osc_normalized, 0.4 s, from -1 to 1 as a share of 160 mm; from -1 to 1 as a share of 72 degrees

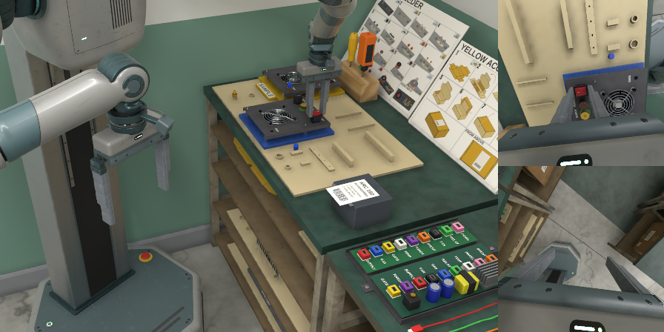R 468 -232 300, 0 0 -100, 0 -100 0, 128. L 323 600 85, 0 0 -100, -47 -88 0, 34. Base. Camera 1229 -819 1027, -52 64 -57, 77 64 1

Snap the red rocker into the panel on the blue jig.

[-0.002, 0.001, 0.001, 0.000, 0.000, 0.000, -1.00, 0.001, -0.001, -0.007, 0.000, 0.000, 0.000, 1.00, 0.000, 0.000, 0.000]
